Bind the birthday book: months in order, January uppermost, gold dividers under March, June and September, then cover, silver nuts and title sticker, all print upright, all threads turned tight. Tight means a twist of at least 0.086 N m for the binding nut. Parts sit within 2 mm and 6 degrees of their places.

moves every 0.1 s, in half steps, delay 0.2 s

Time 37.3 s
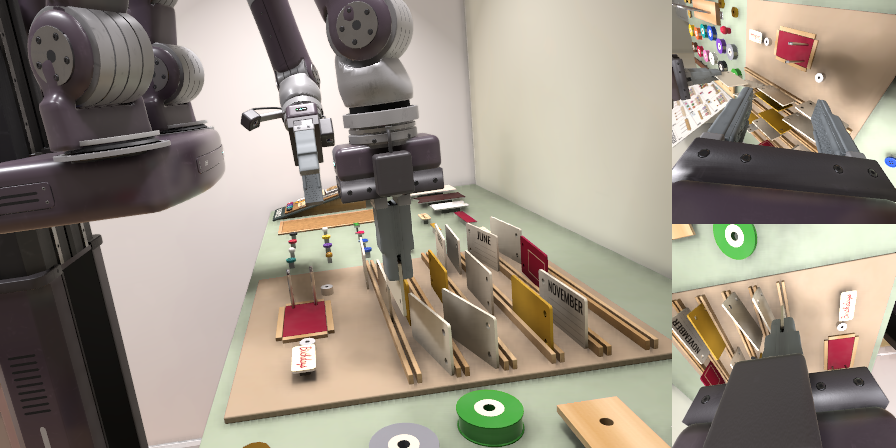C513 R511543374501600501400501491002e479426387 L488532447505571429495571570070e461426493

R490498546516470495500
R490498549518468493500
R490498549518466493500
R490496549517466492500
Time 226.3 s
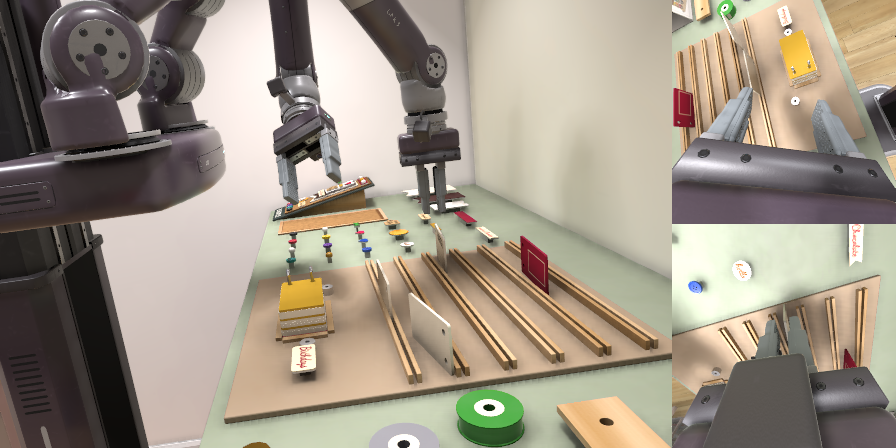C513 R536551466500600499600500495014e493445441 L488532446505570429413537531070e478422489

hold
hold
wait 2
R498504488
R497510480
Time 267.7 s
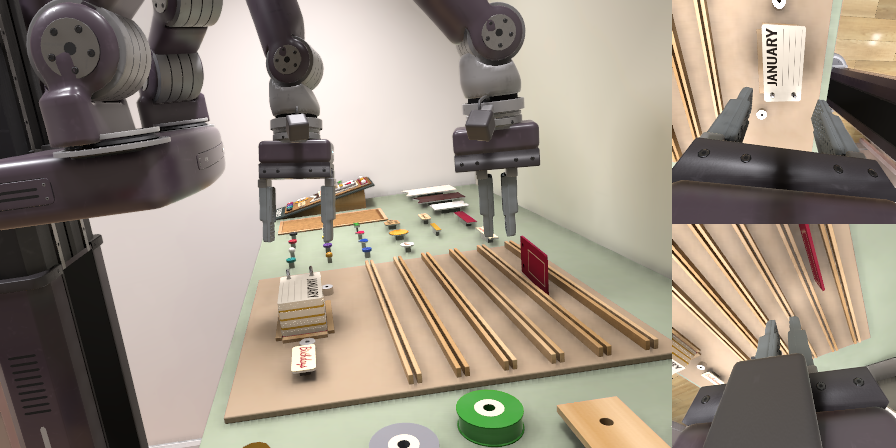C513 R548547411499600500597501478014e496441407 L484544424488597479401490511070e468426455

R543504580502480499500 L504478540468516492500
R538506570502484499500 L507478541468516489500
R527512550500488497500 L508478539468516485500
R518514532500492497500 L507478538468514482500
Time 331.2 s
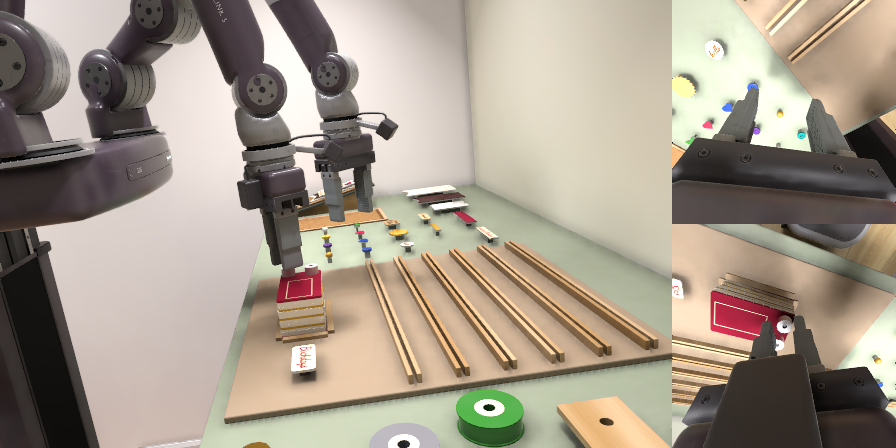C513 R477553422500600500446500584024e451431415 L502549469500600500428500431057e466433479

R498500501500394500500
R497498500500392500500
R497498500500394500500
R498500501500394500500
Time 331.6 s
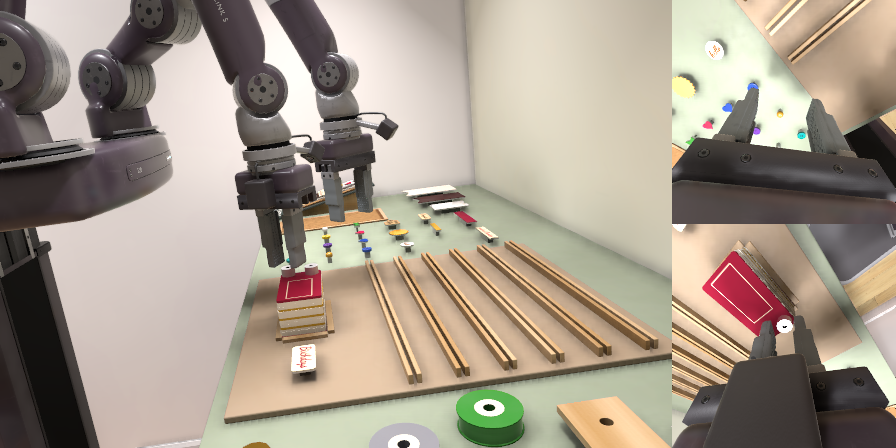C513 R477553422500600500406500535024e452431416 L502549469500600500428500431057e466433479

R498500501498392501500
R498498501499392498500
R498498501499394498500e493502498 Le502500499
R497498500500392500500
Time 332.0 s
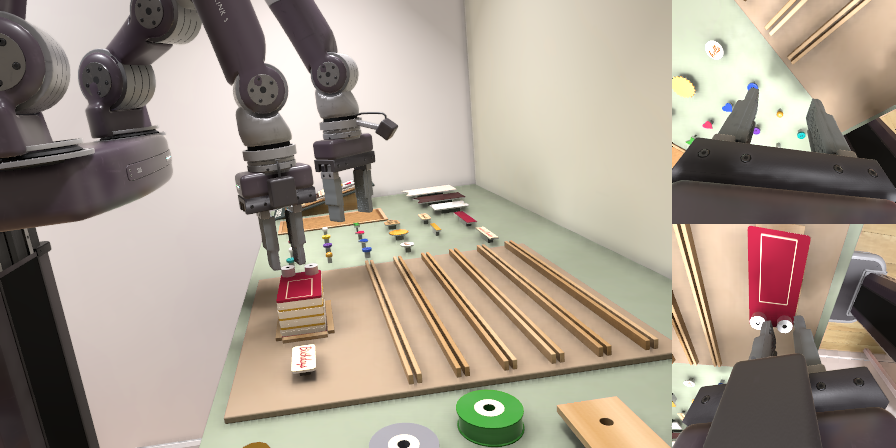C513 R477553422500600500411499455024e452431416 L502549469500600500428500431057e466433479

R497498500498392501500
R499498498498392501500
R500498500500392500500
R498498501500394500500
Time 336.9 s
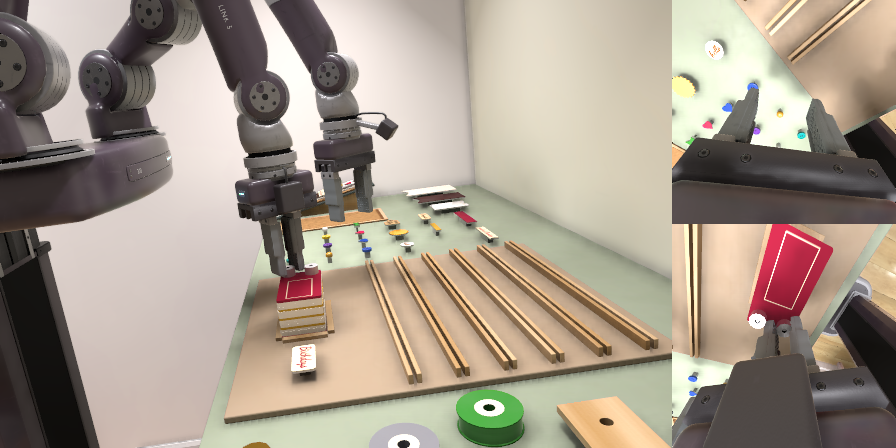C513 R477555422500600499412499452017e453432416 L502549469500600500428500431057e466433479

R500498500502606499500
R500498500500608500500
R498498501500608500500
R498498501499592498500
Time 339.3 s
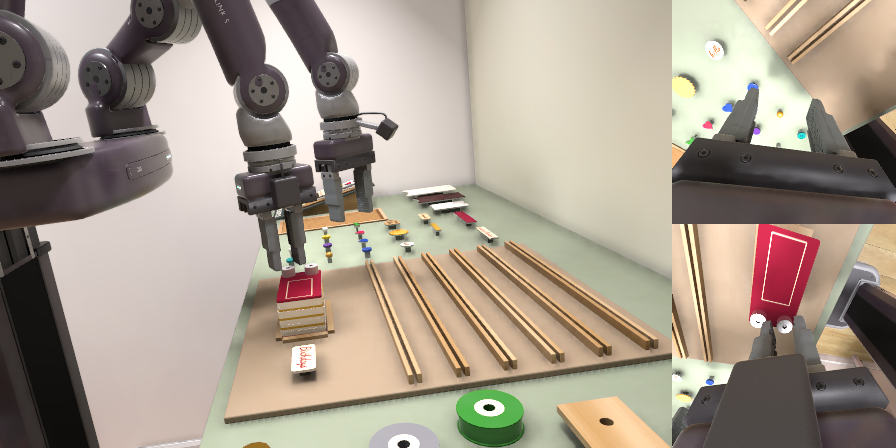C513 R477553422500600500416500446024e452431416 L502549469500600500428500431057e466433479

R500498500500392500500
R498498501500392500500
R498498501498392501500
R497498500498392501500
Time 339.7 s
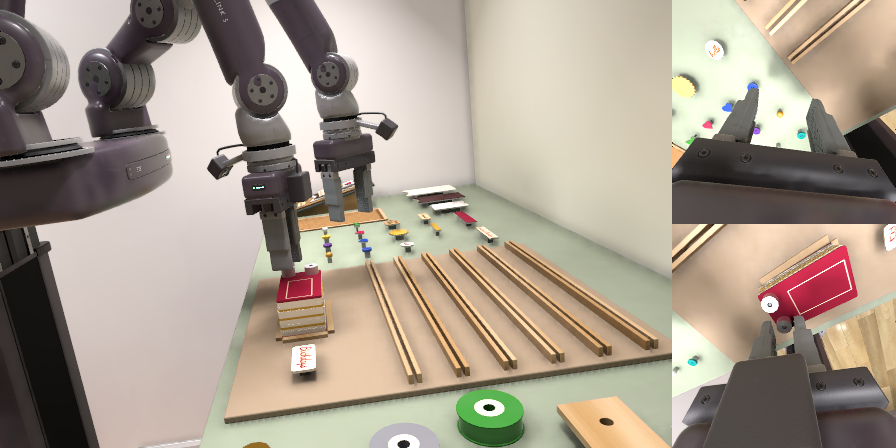C513 R477553422500600500482500402024e452431416 L502549469500600500428500431057e466433479

R497500500500394500500
R498500501499394498500
R498498501499392498500e494502499 Le500498500
R497498500500392500500
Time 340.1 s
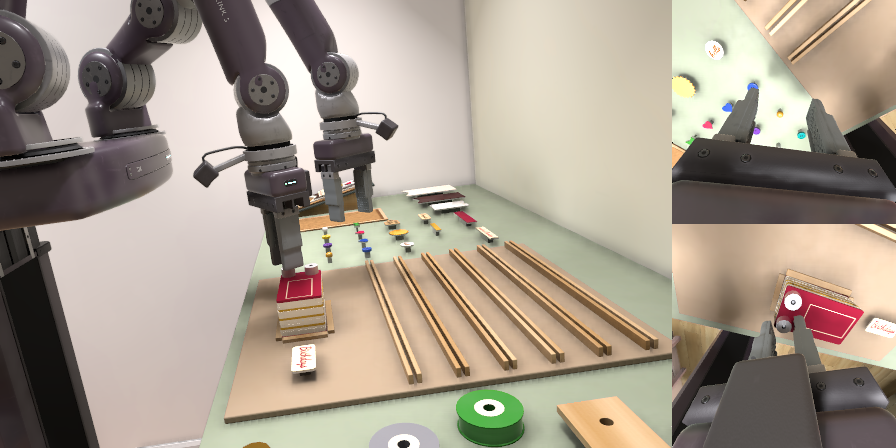C513 R477553422500600500568500427024e453431416 L502549469500600500428500431057e466433479

R497498500500394500500
R498498501499392498500
R498498501499392498500
R498498501498392501500
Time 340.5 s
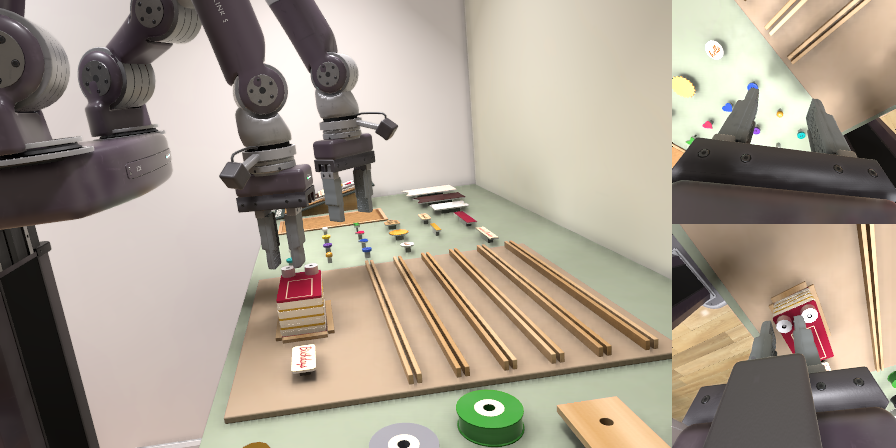C513 R477553422500600500599500490024e452431415 L502549469500600500428500431057e466433479

R497498500498392501500
R499498498500408500500
R500498500500438500500
R498504501499466498500
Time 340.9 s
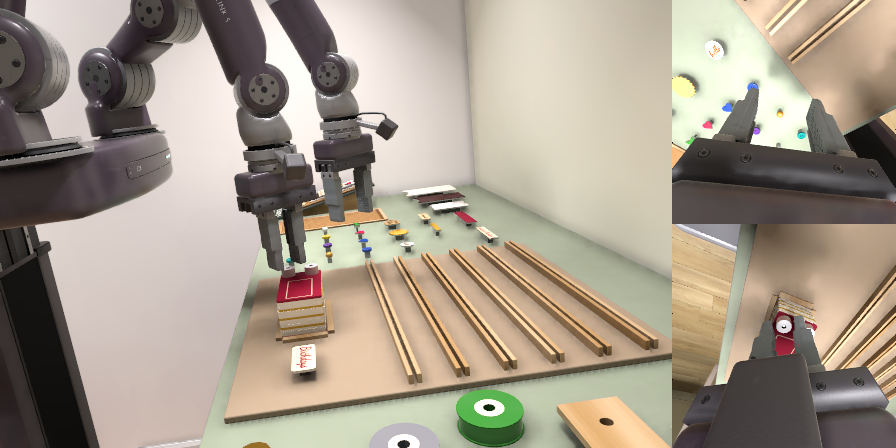C513 R477553422499600500569501573024e452431416 L502549469500600500428500431057e466433479

R498512501500486497500
R497512500
hold
hold
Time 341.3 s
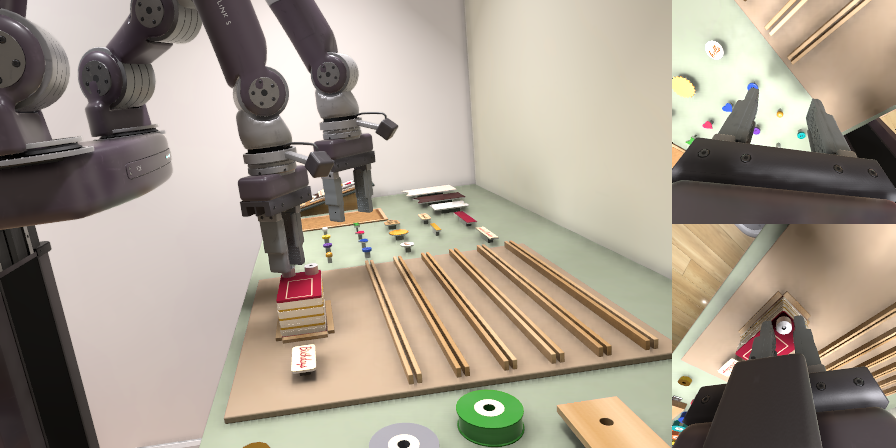C513 R477555422500600500550500587024e454432416 L502549469500600500428500431057e466433479

hold
R498498501500500500476
hold
hold
hold
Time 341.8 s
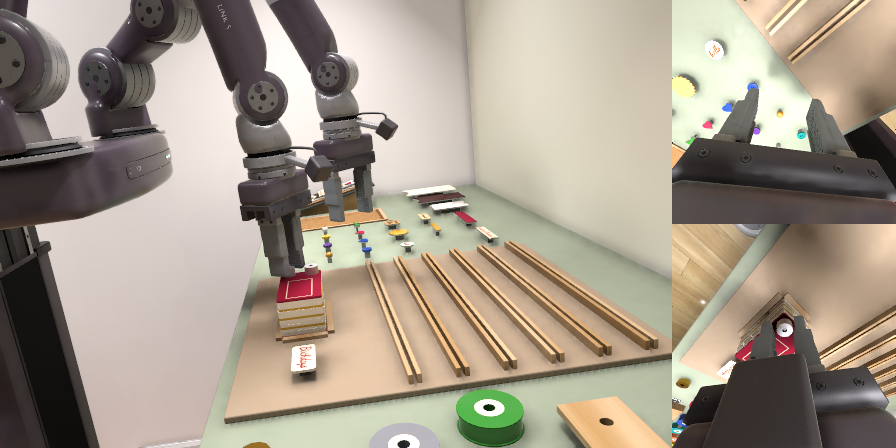C513 R477555422500600500550500587018e454432416 L502549469500600500428500431057e466433479

R498498501500508500500
R498498501500524500500
R498498501500552500500
R498498501500582500500
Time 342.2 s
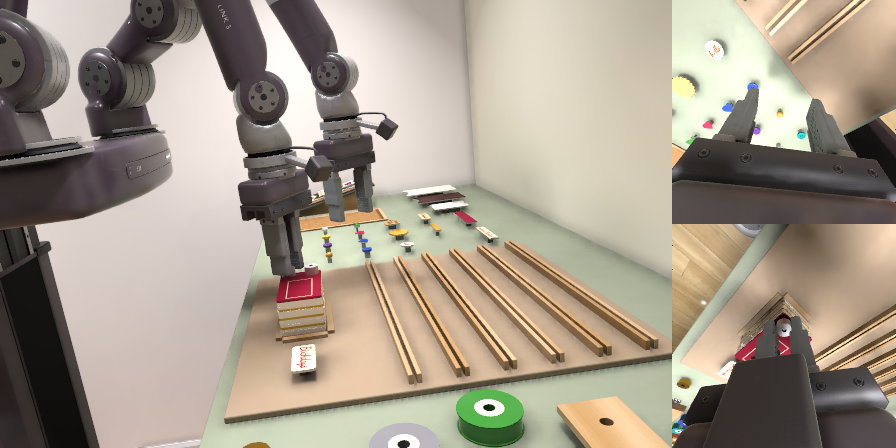C513 R477555422500600500552500585017e454432416 L502549469500600500428500431057e466433479

R498498501500600500500
R498498501501608502500
R498498501503608500500e495504497 Le500500500
R498500501502608499500
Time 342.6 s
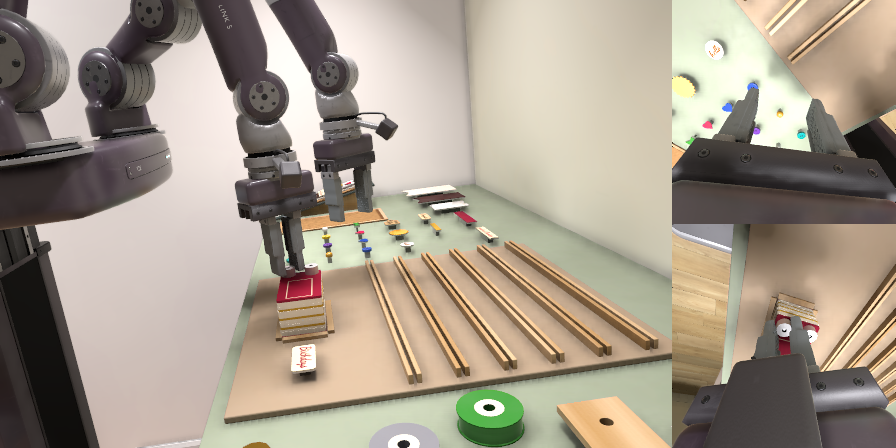C513 R477555422500600499590500544017e454432416 L502549469500600500428500431057e466433479

R498500501500608500500
R498498501500606500500
R498498501500606500500
R498498501502608499500
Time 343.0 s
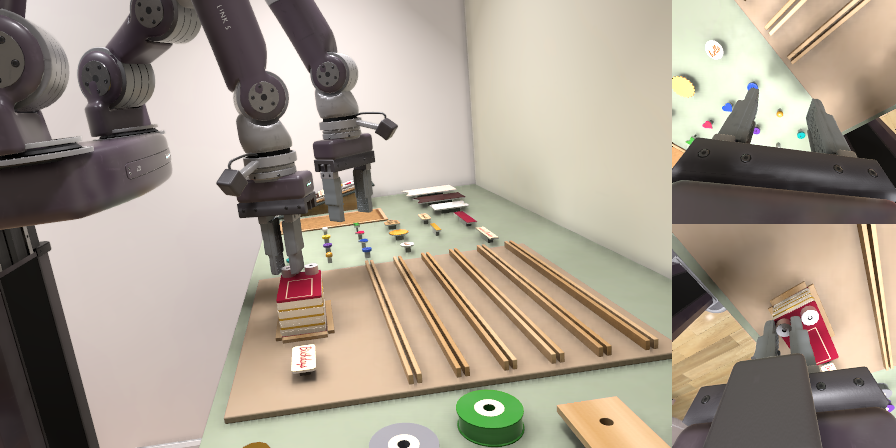C513 R477555422500600500593500464017e453432416 L502549469500600500428500431057e466433479

R498498501502608499500
R500498500500608500500
R500498500500608500500
R500500500502608499500
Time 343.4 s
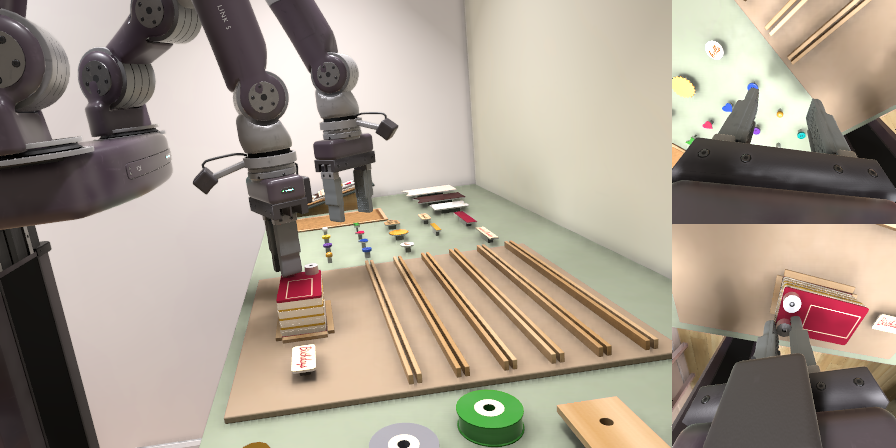C513 R477555422500600500527500404017e453432416 L502549469500600500428500431057e466433479

R498500501502606499500
R500500500502606499500e493504498 Le500500500
R500498500502606499500
R500498500502608499500
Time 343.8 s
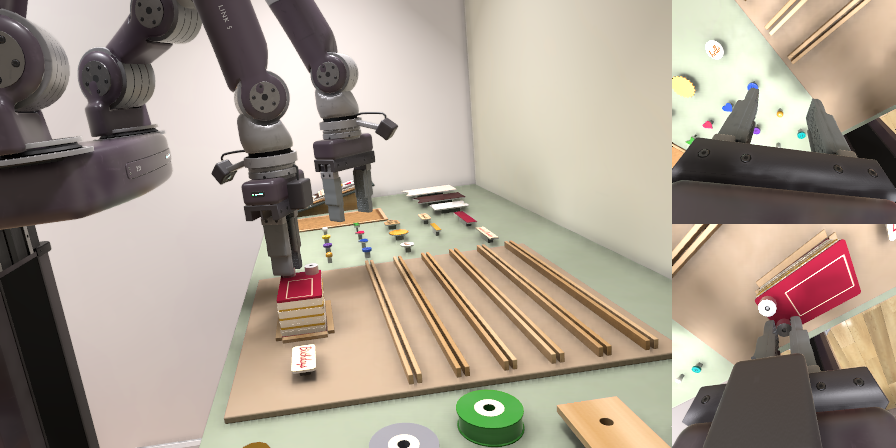C513 R477555422500600500456499410017e454432416 L502549469500600500428500431057e466433479

R500500500499608498500
R500500500499608498500
R500498500502608499500
R500498500502608499500
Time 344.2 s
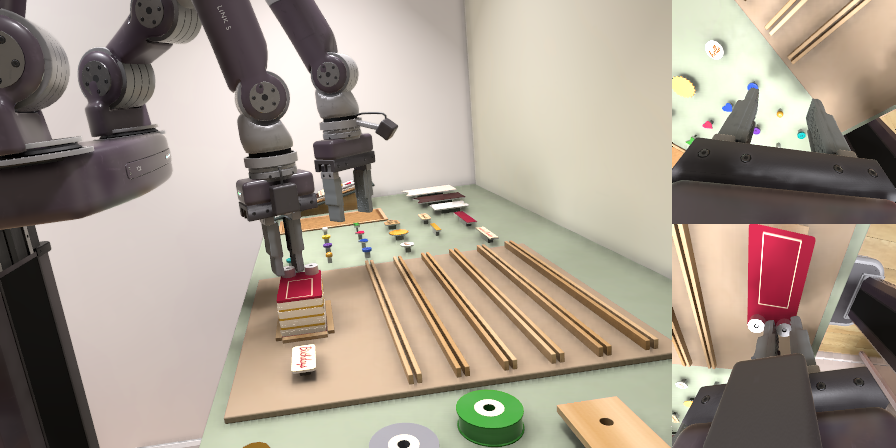C513 R477555422499600500405499470017e453433416 L502549469500600500428500431057e466433479

R498498501500608497500
R498498501499606498500
R498498501500592500500
R498498501500564500500
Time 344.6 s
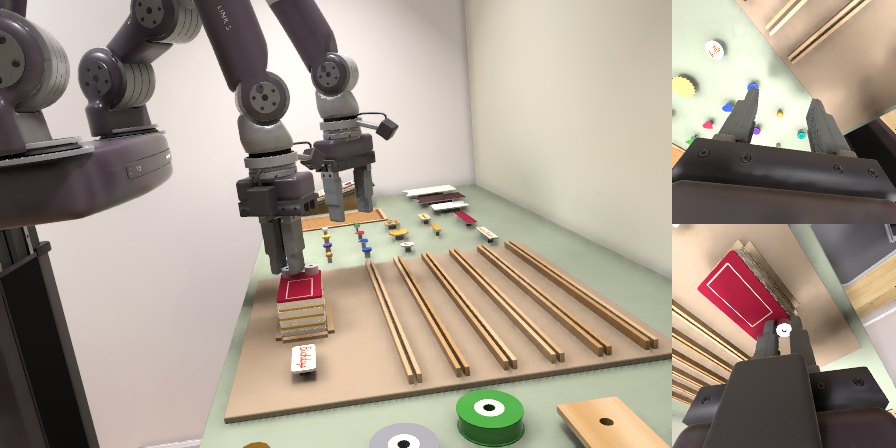C513 R477555422500600500414500550017e453433416 L502549469500600500428500431057e466433479

R498498501500536500510
R498498501500514500507
hold
hold
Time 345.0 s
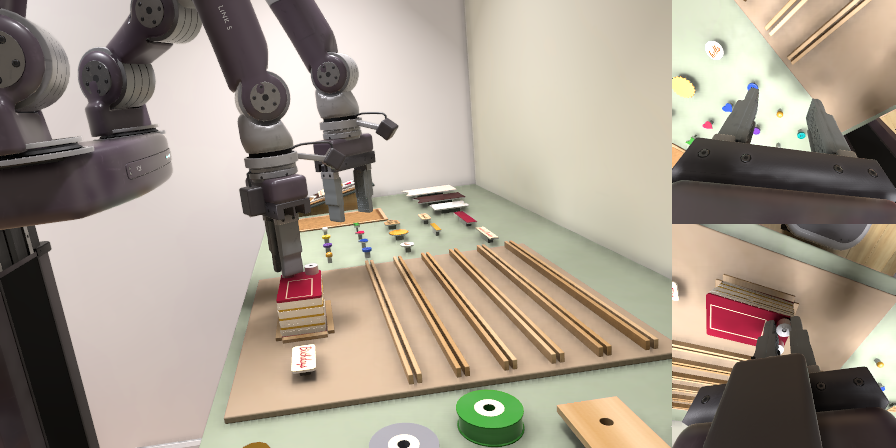C513 R477555422499600500450500586019e453433416 L502549469500600500428500431057e466433479

R497494500
R497486500
R497486500499490498500
R497492500500476500500
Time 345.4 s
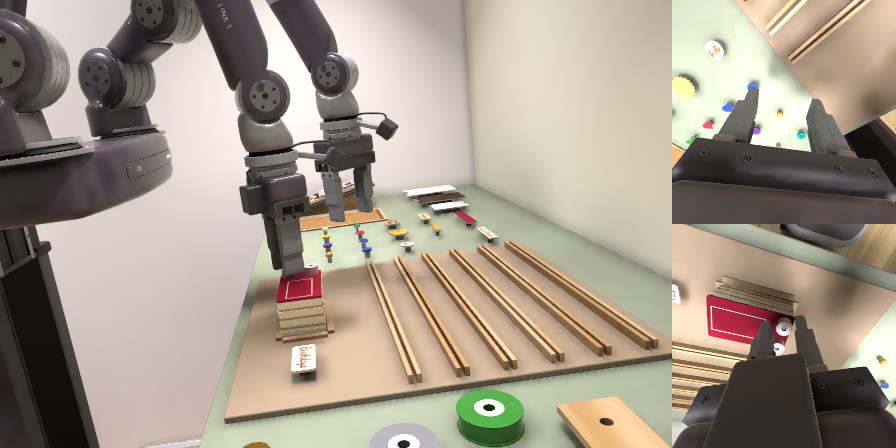C513 R477555422499600500451500587024e453432416 L502549469500600500428500431057e466433479

R498498501500450500500
R498500501500418500500
R498498501500398500500e496502498
R500498500500394500500
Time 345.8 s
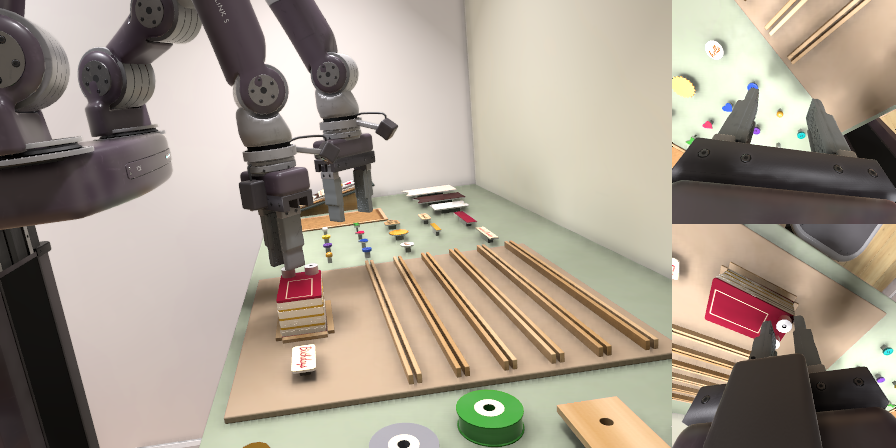C513 R477553422500600500427500569024e452431416 L502549469500600500428500431057e466433479

R497498500500392500500
R497498500500392500500
R498498501500392500500
R498498501499394498500
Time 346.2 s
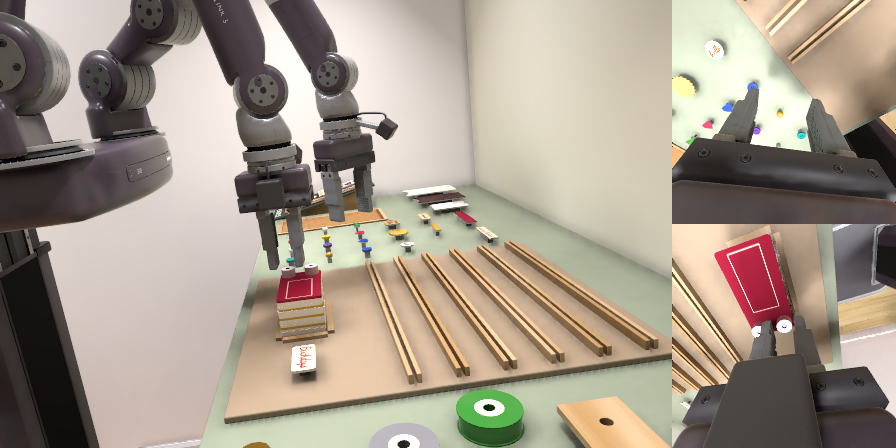C513 R477553422500600500401500484024e452431415 L502549469500600500428500431057e465433479

R498500501499394498500
R497500500498392501500
R497498500498392501500
R497498500500392500500
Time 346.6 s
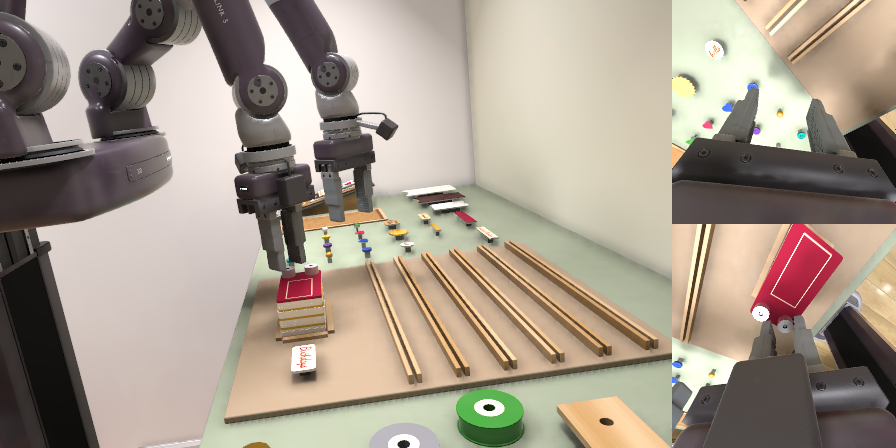C513 R477553422500600500436500423024e452431416 L502549469500600500428500431057e465433479

R498498501500392500500
R498498501500394500500e496504498 Le502500499
R498498501500394500500
R497498500499392498500
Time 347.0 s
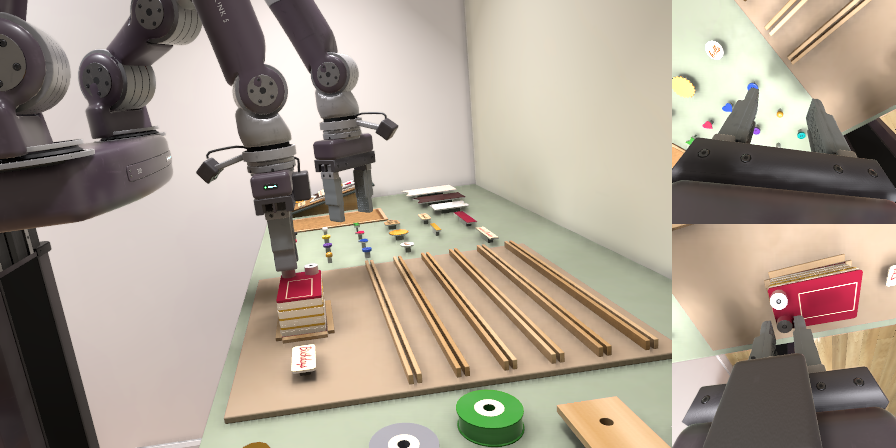C513 R477553422500600500513500401024e452431416 L502549469500600500428500431057e465433479

R500498500499392498500
R500498500497392500500
R498500501498394501500
R498500501500394500500
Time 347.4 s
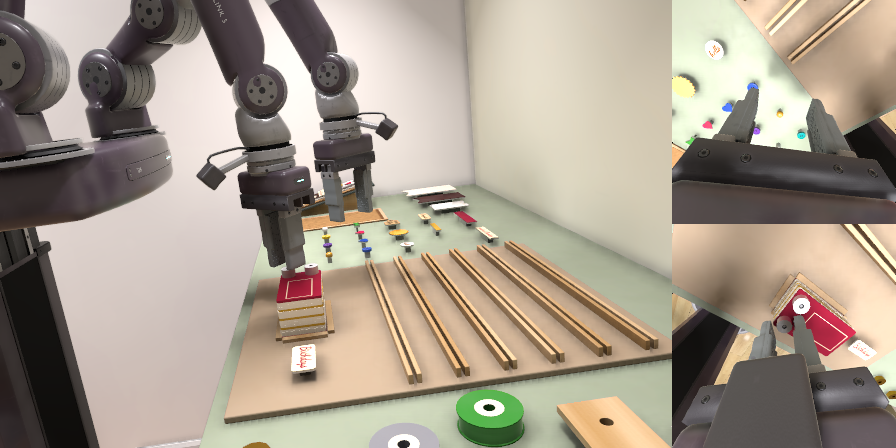C513 R477553422500600500587500451024e452431416 L502549469500600500428500431057e466433479

R497498500500392500500
R497498500499392498500
R497498500499394498500
R497498500500394500500
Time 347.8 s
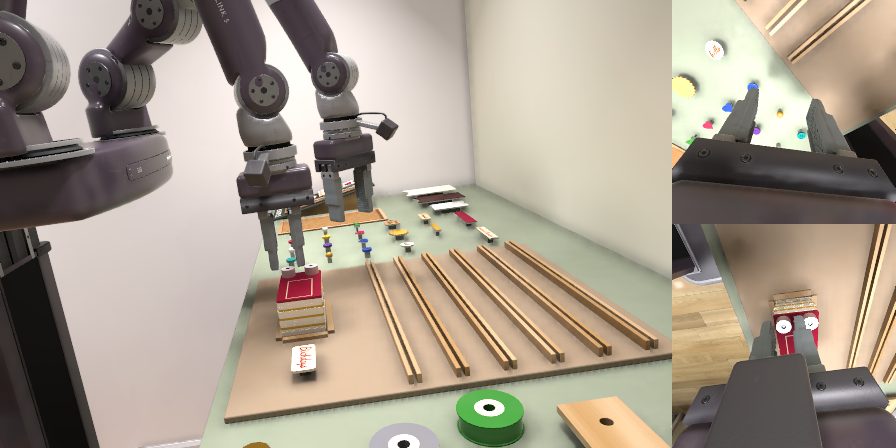C513 R477553422500600500598500521024e452431416 L502549469500600500428500431057e466433479

R498498501500408500500
R498498501500436500500
R498504501500464500500
R497512500
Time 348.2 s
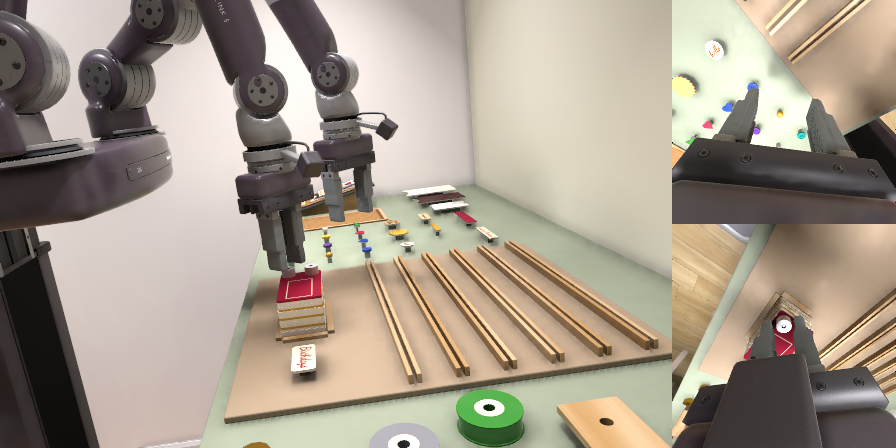C513 R477553422500600500555500583024e453431416 L502549469500600500428500431057e466433479

R497512500499498498500
hold
hold
hold
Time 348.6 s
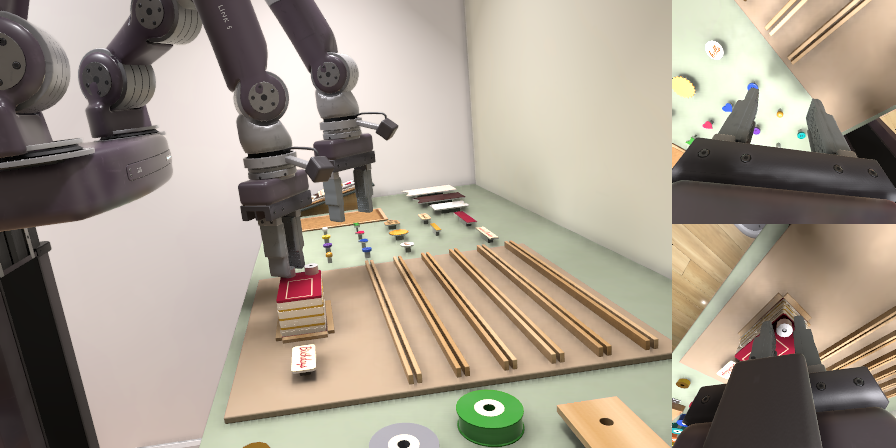C513 R477556422500600500550500587024e454432416 L502549469500600500428500431057e466433479

R498498501500500500476
hold
hold
hold
R500498500500508500500
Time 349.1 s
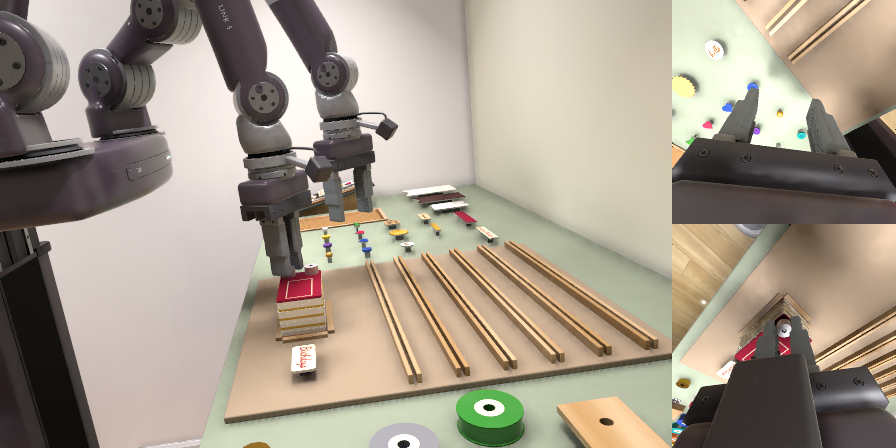C513 R477555422500600500550500587017e454432416 L502549469500600500428500431057e466433479

R500498500500524500500
R500498500500550500500
R500500500500578500500e494504499 Le502500499
R498500501500596500500
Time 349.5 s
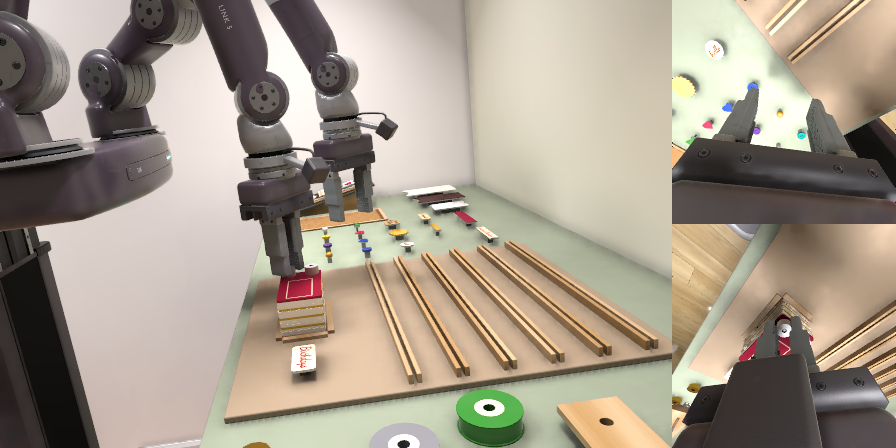C513 R477555422500600500561500579017e454432416 L502549469500600500428500431057e466433479

R498500501502602499500
R500498500502602499500
R500498500500602500500
R498498501500602500500
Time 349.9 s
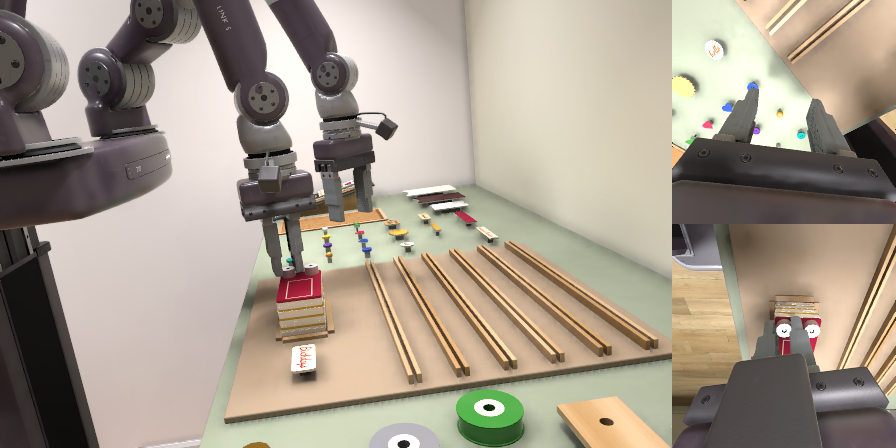C513 R477555422500600500598500518017e453433416 L502549469500600500428500431057e466433479

R498500501500602500500
R498498501500602500500
R498498501502602499500
R498498501502604499500
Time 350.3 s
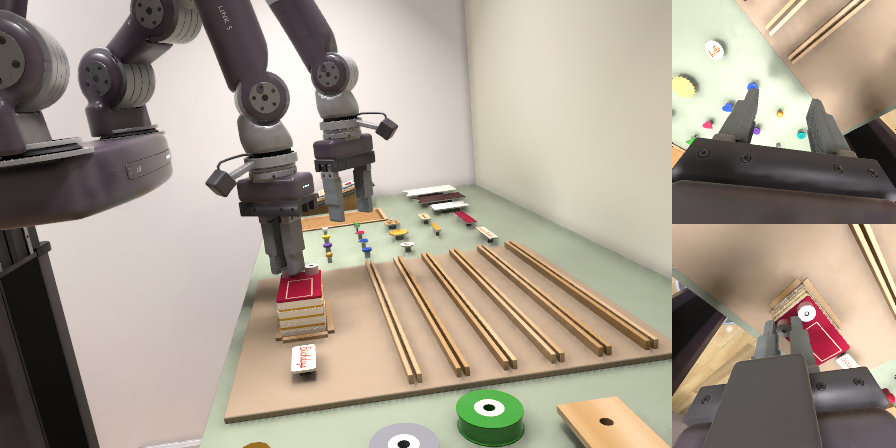C513 R477555422500600500583500444017e453433416 L502549469500600500428500431057e466433479

R498498501500604500500e496504498 Le500498500
R498498501500594500500
R498498501502582499500
R498498501502576499500
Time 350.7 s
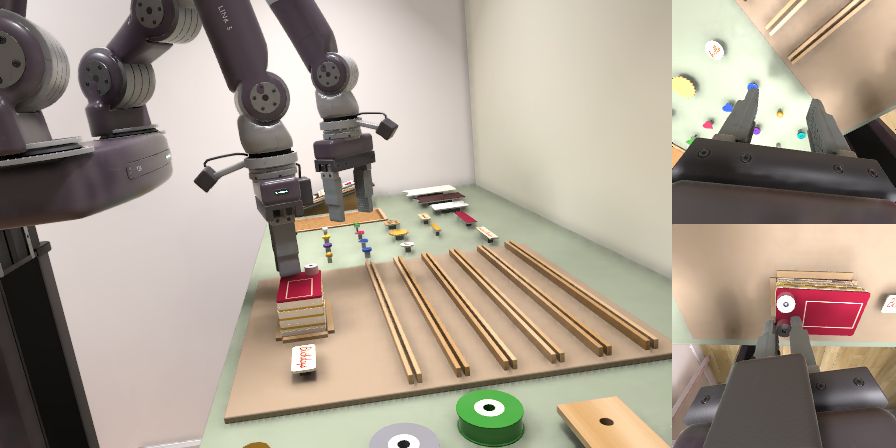C513 R477555422500600499519500402017e453433416 L502549469500600500428500431057e466433479

R498498501502574499500
R498498501502572499500
R498498501502572499500
R498498501500574500500
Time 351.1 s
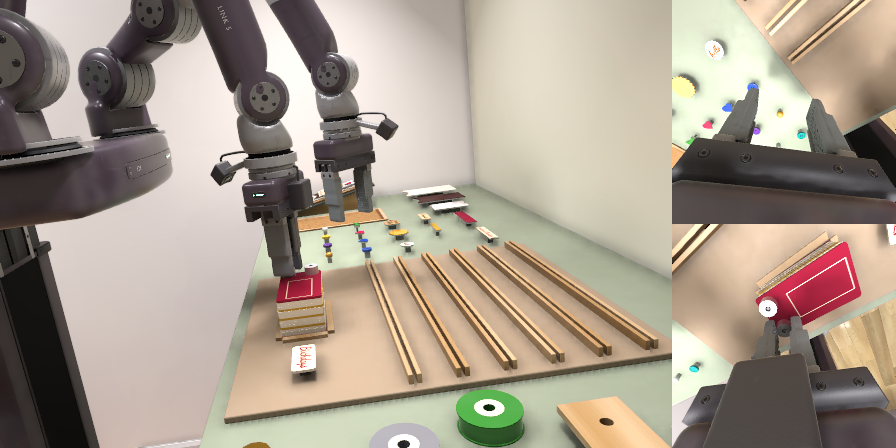C513 R477555422500600500461500408017e453433416 L502549469500600500428500431057e466433479

R498498501502574499500
R498498501502574499500
R498498501500574500500
R498498501500574500500
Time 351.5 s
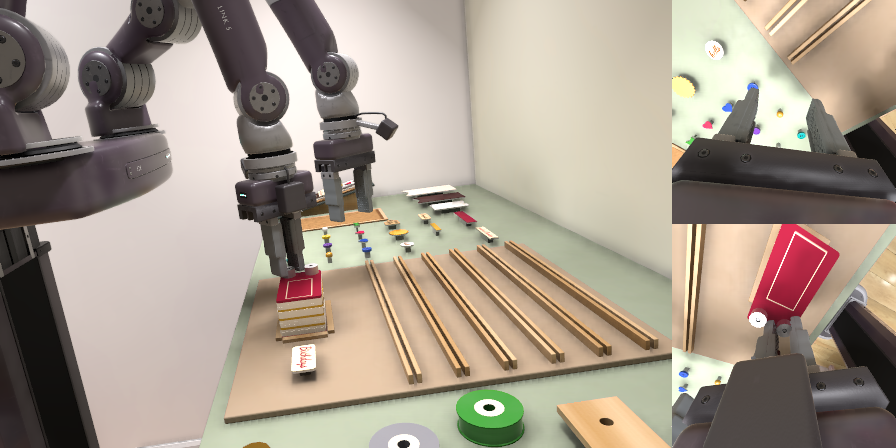C513 R477556422500600500415500448017e453433416 L502549469500600500428500431057e466433479

R498498501502572499500
R498498501502574499500
R498498501500574500500
R498498501500574500500
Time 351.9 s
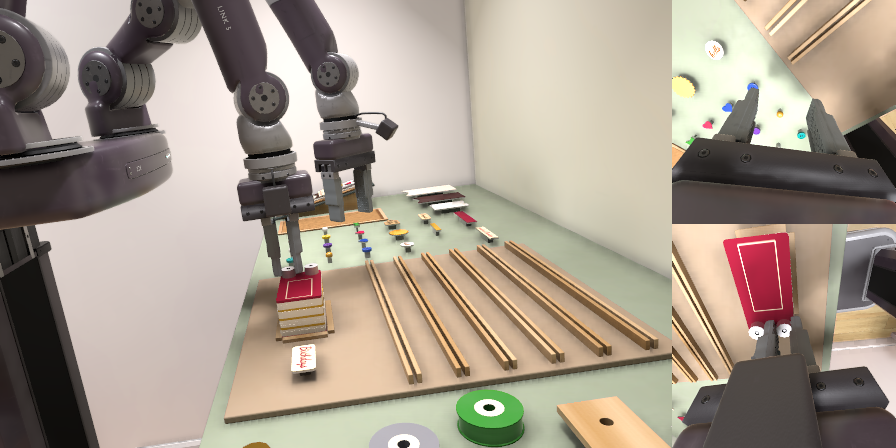C513 R477556422500600500400500494017e453433416 L502549469500600500428500431057e466433479

R498498501500574500500
R498498501500574500500
R498498501502574499500
R498498501502566499500
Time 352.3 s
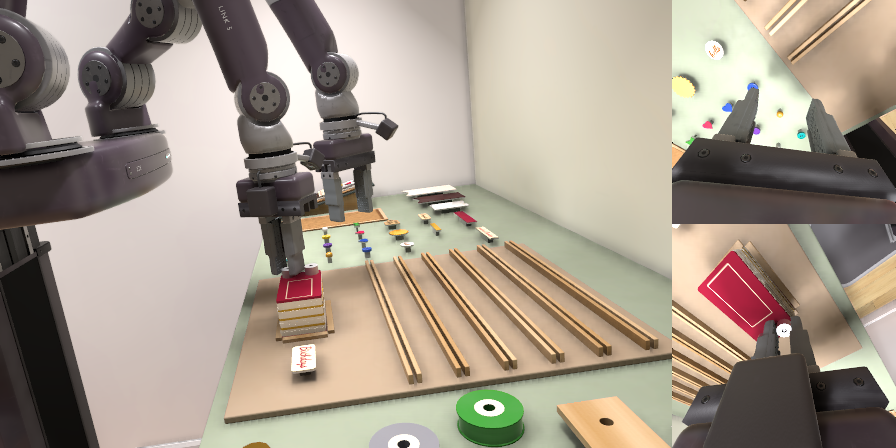C513 R477556422499600500412500548017e453433416 L502549469500600500428500431057e466433479

R500498500500552500500e494504499 Le500500500
R498498501500534500510
R498498501499514498507
hold
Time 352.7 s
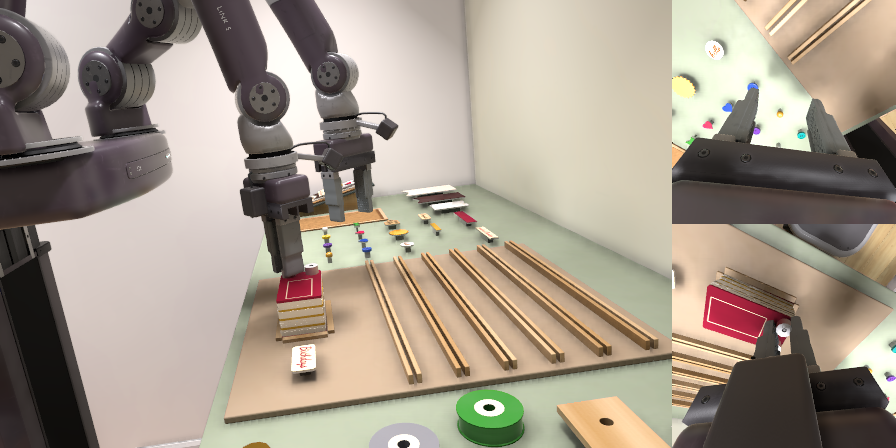C513 R477555422500600500441500581018e453433416 L502549469500600500428500431057e466433479

R497500500500500500500
hold
hold
hold
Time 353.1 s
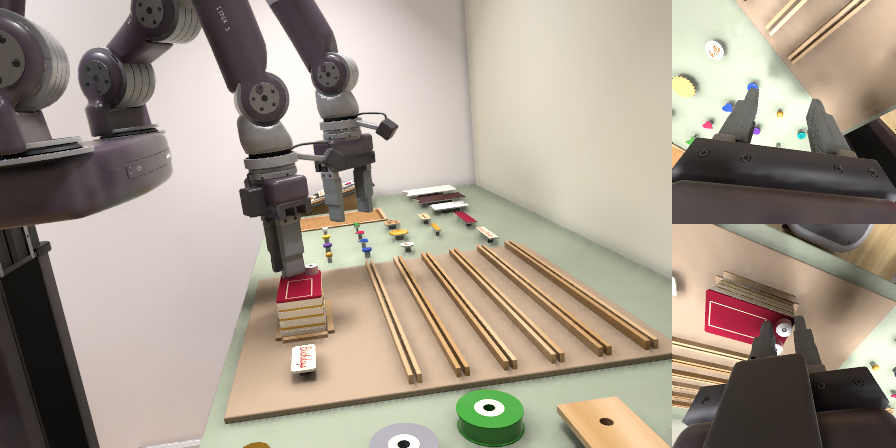C513 R477556422500600500444500583025e452433416 L502549469500600500428500431057e466433479

R498484501
R498472501500496500500
R497476500500482500500
R497488500500466500500
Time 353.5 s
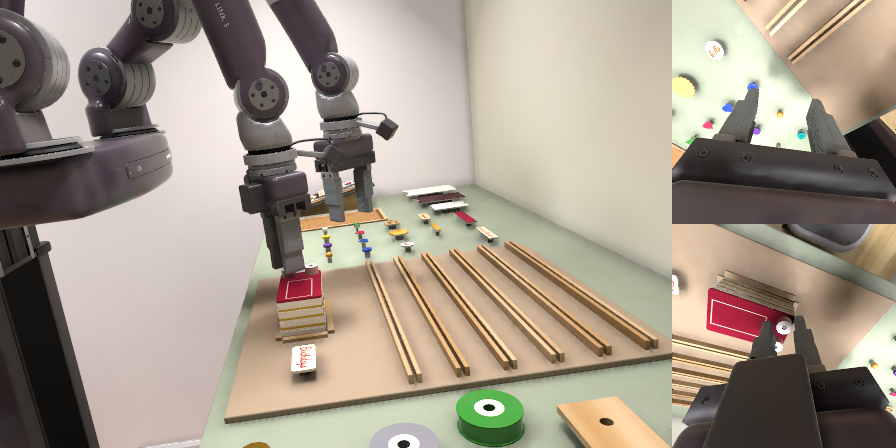C513 R477553422500600500443500582025e451431415 L502549469500600500428500431057e466433479

R500494500500438500500
R500498500498412501515
R498498501498400501500
R498498501500396500500
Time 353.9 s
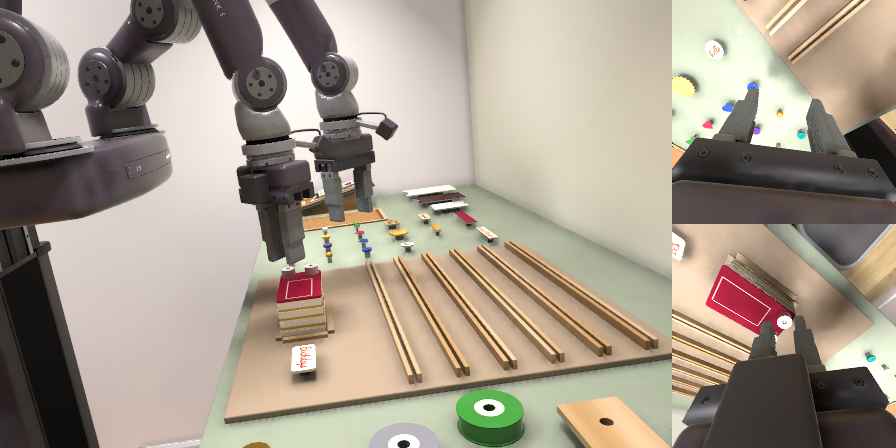C513 R477551422500600500417500556025e450430415 L502549469500600500428500431057e466433479

R497498500500392500500
R497498500500392500500
R498498501500394500500
R498500501500394500500
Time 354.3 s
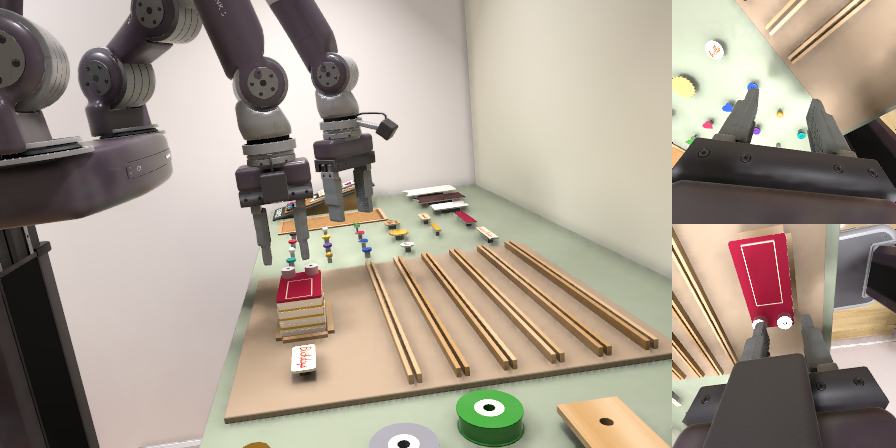C513 R477551422500600500402499480040e450430415 L502549469500600500428500431057e466433479

R498500501500394500500
R498498501500394500500
R497498500499394498500
R497498500499392498500e497502500
